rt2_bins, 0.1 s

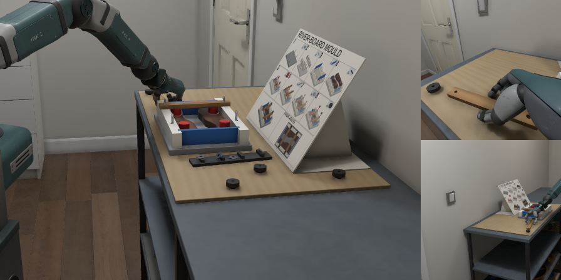R 817 -270 893, 56 30 -78, 47 -88 0, 23, tips 15 20 125, 15 73 126, 6 44 74. Base. Camera -957 -536 1405, 94 7 -34, 8 -100 2

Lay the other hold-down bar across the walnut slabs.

0 128 128 128 128 128 128 208 128 133 128 128 123 128 128 128 128 128 128 128
